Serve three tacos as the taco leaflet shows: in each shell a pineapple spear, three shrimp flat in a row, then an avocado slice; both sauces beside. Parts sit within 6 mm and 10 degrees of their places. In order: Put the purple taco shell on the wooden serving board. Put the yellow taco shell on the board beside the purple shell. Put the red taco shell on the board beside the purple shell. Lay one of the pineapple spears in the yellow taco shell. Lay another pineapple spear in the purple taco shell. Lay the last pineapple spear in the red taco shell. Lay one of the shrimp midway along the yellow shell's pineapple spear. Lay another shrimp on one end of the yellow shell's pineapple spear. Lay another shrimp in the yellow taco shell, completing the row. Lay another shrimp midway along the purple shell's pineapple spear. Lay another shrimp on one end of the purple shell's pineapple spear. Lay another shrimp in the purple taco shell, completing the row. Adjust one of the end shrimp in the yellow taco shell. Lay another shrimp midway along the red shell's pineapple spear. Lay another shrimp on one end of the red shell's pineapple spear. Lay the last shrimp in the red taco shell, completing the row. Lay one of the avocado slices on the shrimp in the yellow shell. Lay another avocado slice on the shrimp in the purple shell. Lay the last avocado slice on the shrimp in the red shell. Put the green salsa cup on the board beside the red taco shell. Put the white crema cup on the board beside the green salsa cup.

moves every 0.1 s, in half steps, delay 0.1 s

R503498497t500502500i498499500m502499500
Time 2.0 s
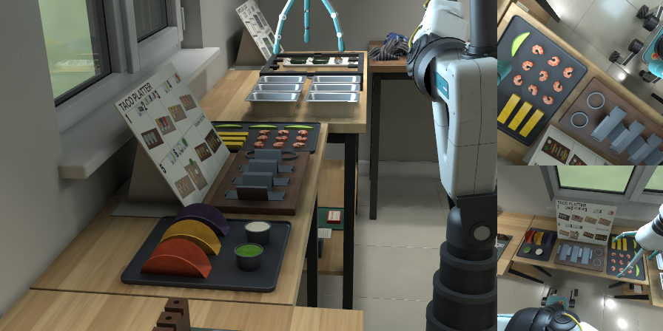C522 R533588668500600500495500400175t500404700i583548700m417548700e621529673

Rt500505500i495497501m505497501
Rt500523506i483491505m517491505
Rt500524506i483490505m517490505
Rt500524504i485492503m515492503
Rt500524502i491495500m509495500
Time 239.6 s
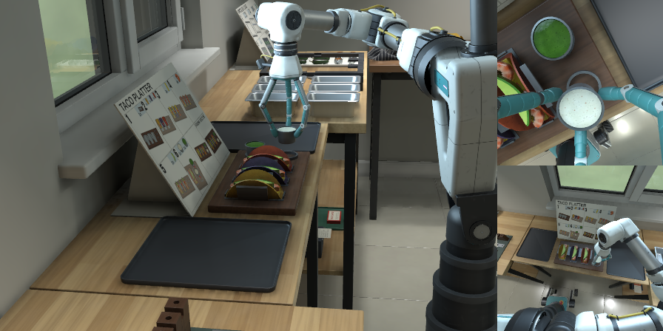C522 R516641645499600499594501534048t500470700i527516701m474516700e588583695

R504530501
hold
hold
hold
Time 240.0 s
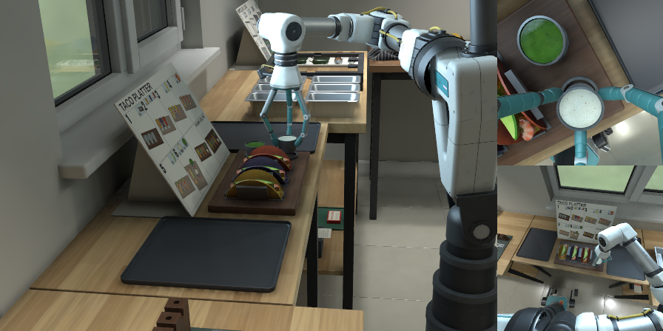C522 R516646646499600500594501534048t500470700i527516701m474516700e589584695

R501504496
R501512496
R500518498
R500518498
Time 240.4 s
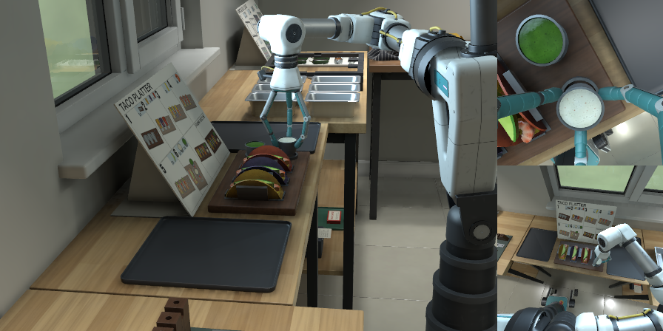C522 R516648645499600500594501534048t500470700i527516701m474516700e589584695

R500514498
hold
R503502497
R503500497
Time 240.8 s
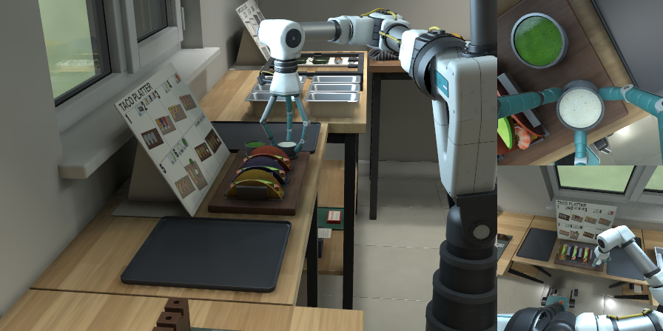C522 R516650645499600500594501534048t500470700i527516701m474516700e589584695

hold
R500498498
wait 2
Rt500496500i504502500m496502500
hold
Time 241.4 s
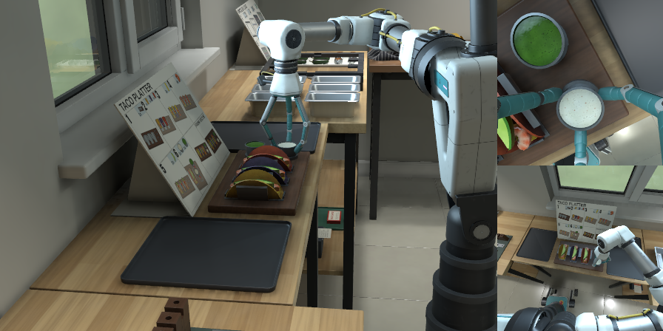C522 R516650646499600500594501534048t500470700i527516701m474516700e589584695

Rt500495500i504503500m496502500
Rt500496500i503502500m497502500
Rm498500500
Rt500497499i502500499
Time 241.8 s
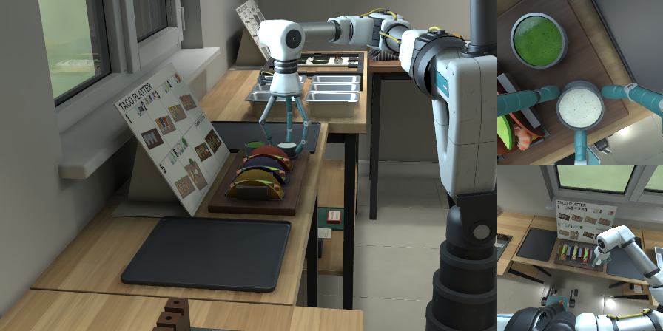C522 R516650645499600500594501534061t500463700i532519700m469518700e589584695

Ri501500499
Rm500500499
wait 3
R503476497
R503452497
R509418496
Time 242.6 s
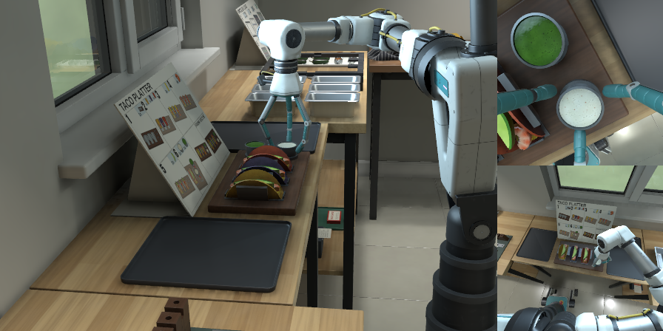C522 R516648645499600500594501534062t500462699i532519700m469518699e589584695

R520392495
R537380491
R552382488500500498500
R550410490
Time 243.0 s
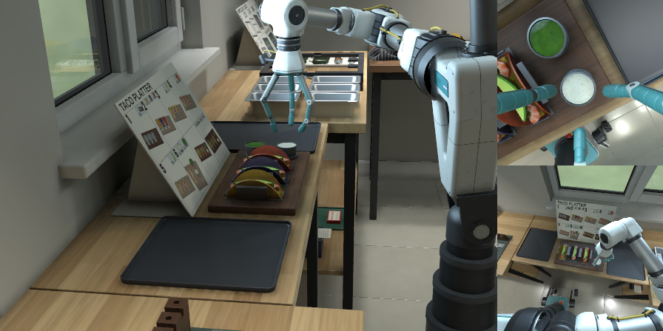C522 R520631645499600500594501534062t500462699i533519700m469518699e589581695

R539440491
R522470495
hold
hold
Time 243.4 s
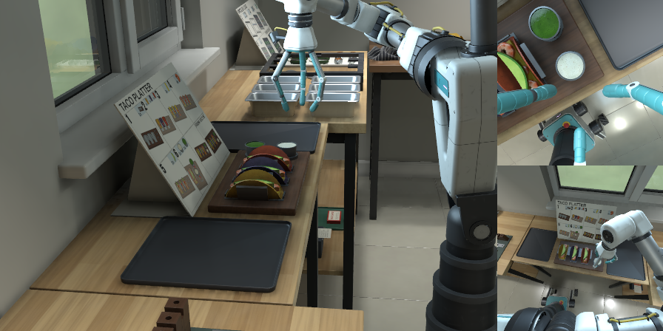C522 R526621644500600500594500533062t500462699i533519700m469518699e590581695

hold
hold
hold
hold
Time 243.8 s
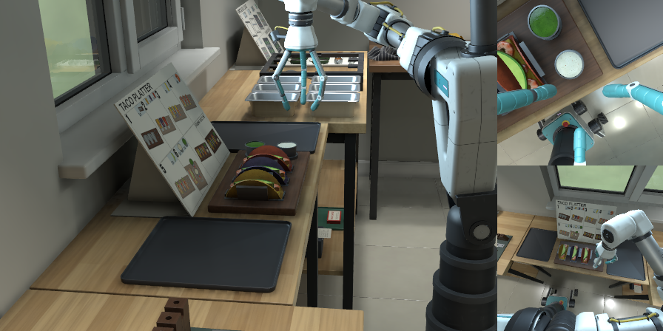C522 R526621644500600500594500533062t500462699i533519700m469518699e590581695

hold
hold
hold
hold
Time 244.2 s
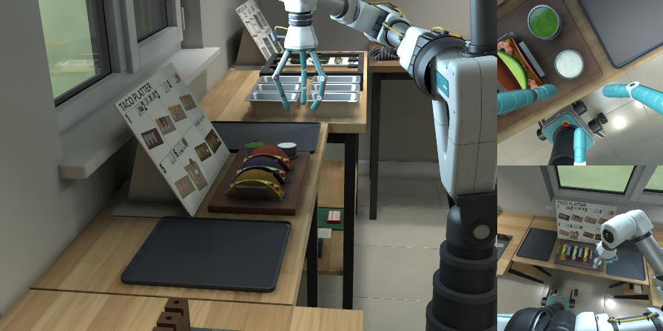C522 R526621644500600500594500533062t500462699i533519700m469518699e590581695

done
